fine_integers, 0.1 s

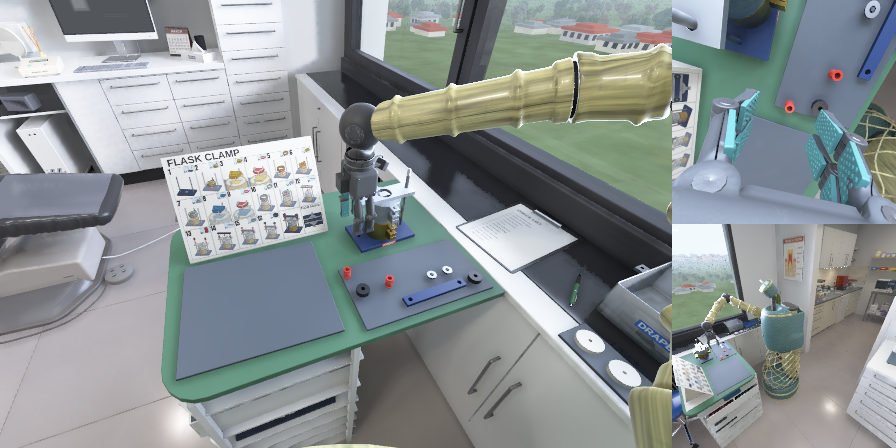R 703 -110 190, 1 0 -100, -96 -28 -1, 64. Base. Head -5 40. Camera 135 -8 656, 76 -7 -64, -9 -100 0
70277,-10992,18982,-25120,18843,-131,6377,0,0,0,-907,7002

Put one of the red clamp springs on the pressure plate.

68329,-9438,14357,-25112,18846,-49,6379,5,3,-2,-927,6997
